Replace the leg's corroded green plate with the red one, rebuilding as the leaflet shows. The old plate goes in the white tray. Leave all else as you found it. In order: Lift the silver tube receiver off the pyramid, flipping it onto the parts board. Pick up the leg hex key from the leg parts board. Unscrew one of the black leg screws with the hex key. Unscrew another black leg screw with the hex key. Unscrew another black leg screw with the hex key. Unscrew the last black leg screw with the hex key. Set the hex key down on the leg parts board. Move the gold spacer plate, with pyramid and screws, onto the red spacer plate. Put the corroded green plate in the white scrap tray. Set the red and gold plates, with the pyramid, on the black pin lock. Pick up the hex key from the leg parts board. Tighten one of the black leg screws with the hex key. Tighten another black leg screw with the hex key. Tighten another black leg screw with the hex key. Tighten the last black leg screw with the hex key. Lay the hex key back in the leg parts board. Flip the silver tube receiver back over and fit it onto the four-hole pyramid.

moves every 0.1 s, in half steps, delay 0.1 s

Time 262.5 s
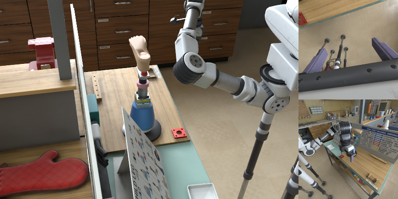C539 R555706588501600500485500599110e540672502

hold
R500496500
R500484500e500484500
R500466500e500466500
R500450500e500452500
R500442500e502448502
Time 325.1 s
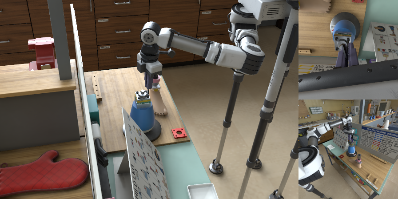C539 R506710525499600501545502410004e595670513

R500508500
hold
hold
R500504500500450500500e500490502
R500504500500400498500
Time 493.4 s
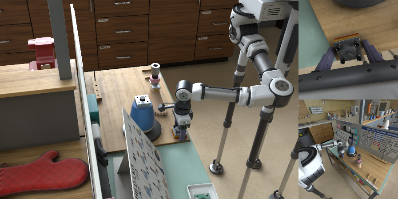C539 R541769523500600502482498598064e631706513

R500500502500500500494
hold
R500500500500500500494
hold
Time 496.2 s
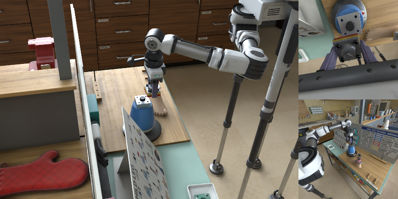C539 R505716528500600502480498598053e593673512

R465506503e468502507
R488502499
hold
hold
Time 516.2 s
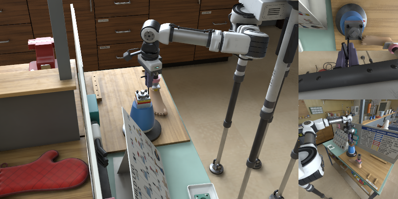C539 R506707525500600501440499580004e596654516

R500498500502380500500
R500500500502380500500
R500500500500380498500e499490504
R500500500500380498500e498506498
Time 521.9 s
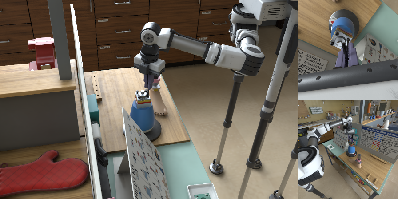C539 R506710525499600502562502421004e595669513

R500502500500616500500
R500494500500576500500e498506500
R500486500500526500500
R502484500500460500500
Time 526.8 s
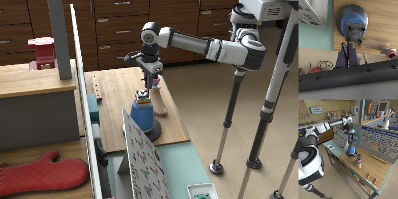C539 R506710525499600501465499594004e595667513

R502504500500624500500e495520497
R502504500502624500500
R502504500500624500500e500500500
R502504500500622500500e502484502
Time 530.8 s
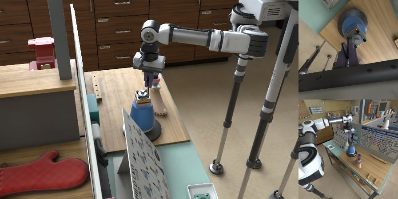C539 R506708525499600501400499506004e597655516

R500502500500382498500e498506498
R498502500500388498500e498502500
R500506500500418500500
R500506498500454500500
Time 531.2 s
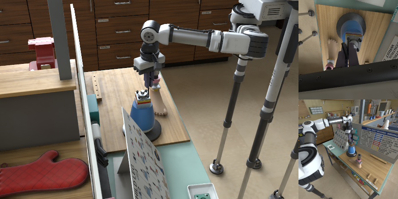C539 R506708525500600502425501434004e596656516

R500508500500482500500
R500510500
R500510500
hold
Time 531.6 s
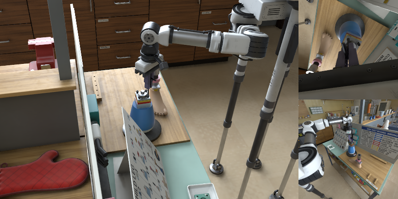C539 R506709525499600501434501424004e597656516

hold
R500508500500548500500
R500508500500594500500e500526492
R500508500500620500500e496530491
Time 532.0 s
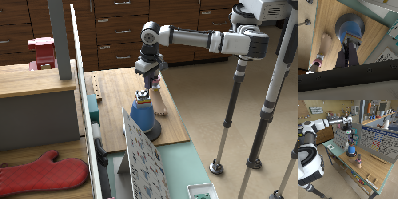C539 R506710525499600501415500447004e596659515

R500504502500622500500e495528493
R500504502500622500500
R500504502500624500500e497528493
R500504502500624500500
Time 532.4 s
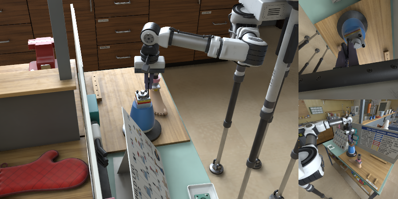C539 R506710525500600501404499527004e595664514

R500504502500624500500e497524495
R500504502500622500500
R502504502502622500500e499522496
R502504502502622500500
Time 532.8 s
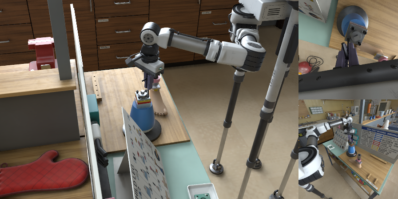C539 R506710525500600501447499585004e595668513

R502504502500624500500e497518497
R502504502500624500500e500500500
R502504500500624500500e506488501
R502504500500622500500
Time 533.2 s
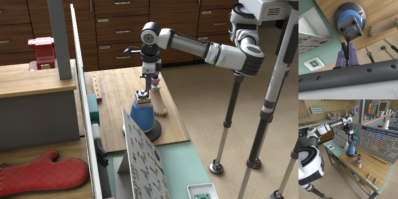C539 R506710525499600501538500593004e595669513

R502504500500622500500e494510499
R500504500500624498500
R502504500500624500500e498492502
R502504500500624500500e506488501
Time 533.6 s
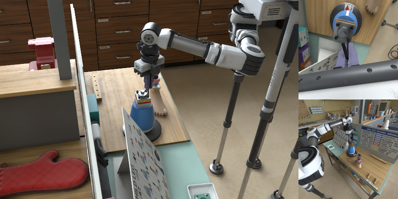C539 R506710525499600501594500534004e594670512

R502504500500622500500
R500504500498622500500e494512499
R500504500500622500500e496508499
R500504500500622500500e504492501
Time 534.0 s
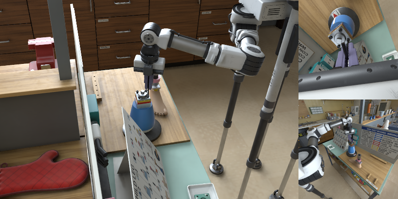C539 R506710525499600501588501452004e594670512

R500504500500622500500e502496500
R500504500500622500500e500502500
R500502500500616500500
R500494500500576500500
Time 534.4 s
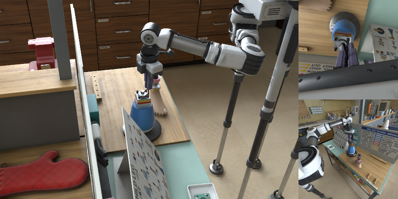C539 R506710525500600501525501403004e594670512

R500486500500526500500
R502484500500460500500e502484502
R502492500500412500500e503480503
R500500500500386500500e503480503
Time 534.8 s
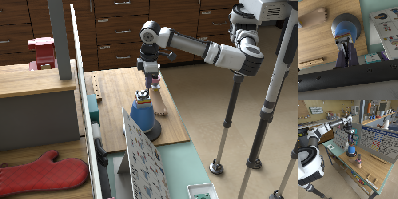C539 R507708525500600501539501408004e594669513

R500500500502382500500e505480503
R500500500502380498500
R500500500500380498500e503478505
R500500500500380498500
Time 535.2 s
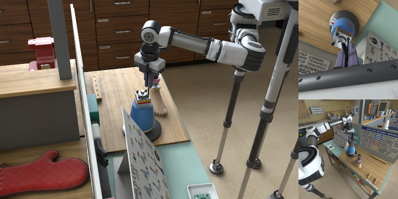C539 R506708525500600502594501466004e595665513

R500500500500380500500e507472506
R500500500500380500500
R500498500500380498500
R500500500500380498500
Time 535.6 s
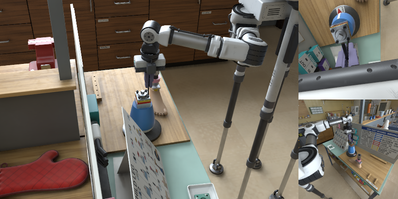C539 R506708525500600501593500537004e596661514

R500500500500380500500e503480505
R500500500500380500500
R500498500502380500500e504470509
R500500500502380498500e501484506
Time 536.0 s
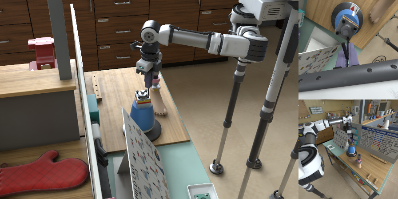C539 R506708525499600501536499593004e596657516

R500500500502380498500e500496502
R500500500500382498500
R500498500500382500500e498506498
R500500502500380500500
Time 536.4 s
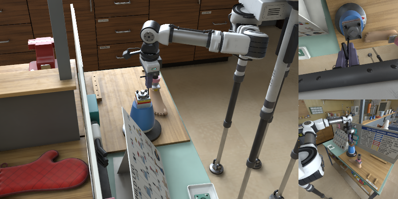C539 R506708525500600501447499585004e596656516

R500502500502380500500
R500500498502380498500
R500498498500380498500e500500500
R500500500500380498500
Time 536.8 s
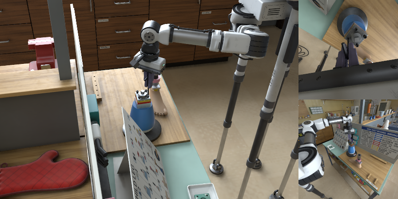C539 R506708525500600502404499528004e597655516

R500502502500380500500
R500502500500380500500e500506498
R500502500502386500500
R500504500502418500500
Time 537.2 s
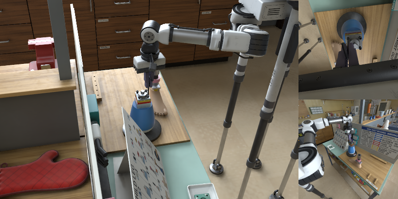C539 R506708525499600501414500449004e597656516

R500506500500456500500
R500510500500484500500
R500512500500494500500
hold
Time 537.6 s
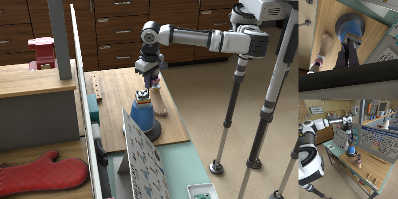C539 R506709525499600501433500426004e597655516

R500508500
hold
hold
R500508500500548498500
R500508500500594500500
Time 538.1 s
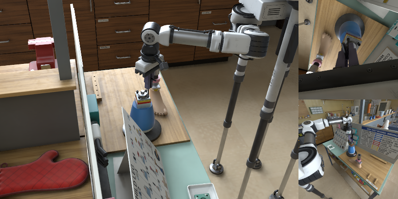C539 R506709525499600501433500426004e597656516

R500508500500620500500e494532490
R500504502500622500500e497524493
R500504502500622500500
R500504502500624500500e495528493
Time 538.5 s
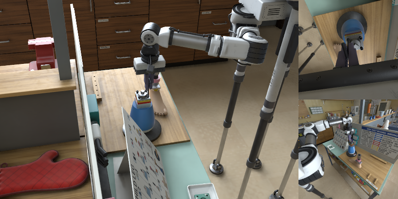C539 R506710525499600501400499507004e596662514

R500504502500624500500
R500504502500624500500e497524495
R500504502500622500500
R500504502500622500500e499524496
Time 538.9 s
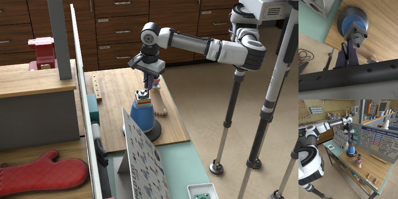C539 R506710525499600501439499579004e595667513

R502504502500622500500
R502504502502624500500e501520496
R502504500502624500500
R502504500500624500500e502494500
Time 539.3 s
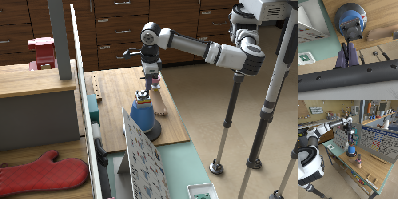C539 R506710525499600501508499600004e594671512

R502504502500622500500e502486502
R502504502500622500500
R502504500500622500500e494512499
R500504500500622500500e496508499
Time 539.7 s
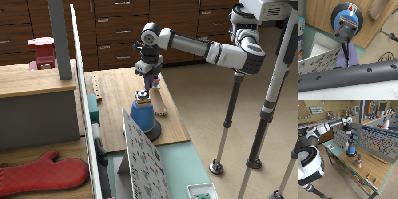C539 R506710525499600501579500561004e595670512

R502504500500622500500e500488502
R502504500498622500500e502496500
R502504500498622500500e496506499
R500504500500622500500
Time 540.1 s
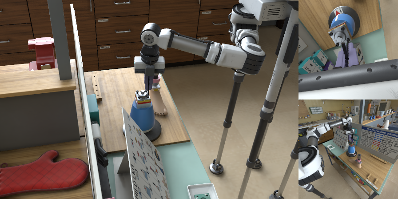C539 R506710525499600501596501472004e595670512

R500504500500624500500e500500500
R500504500500624500500e502486502
R500504500500622500500e504492501
R500502500500614500500
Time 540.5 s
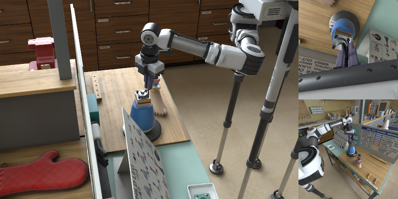C539 R506710525499600501552501414004e594669513

R500494500500576500500
R500486500500524500500
R502484500500458500500e503482503
R502492500500408500500e507474504
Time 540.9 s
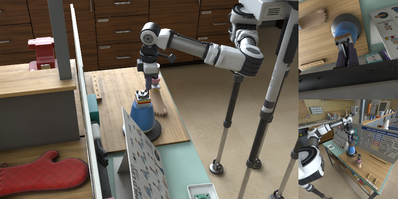C539 R506708525500600501522501402004e594670513

R500498500500380500500e507476504
R500500500502374498500e505478503
R500500500502374498500
R500500500500374498500e505476505
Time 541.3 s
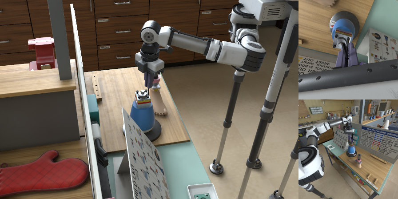C539 R506708525500600502587501451004e595665513

R500500500500376498500
R500498500500376500500e505470507
R500500500500374500500
R500500500500374498500
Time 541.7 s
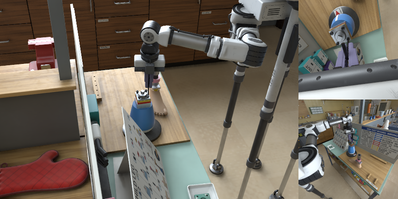C539 R506708525499600501594500535004e596660515

R500500500502374498500
R498500500500376498500e503480507
R500500500500376500500e506470510
R500498502500374498500e501482506
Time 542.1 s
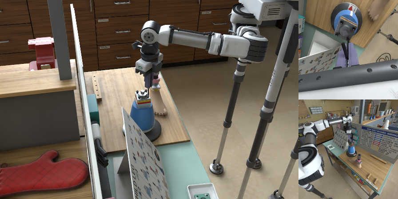C539 R506708525500600501545499590004e596656516

R500498502502374498500
R500500500502374498500
R500502500500374500500e500506498
R500500500500374500500
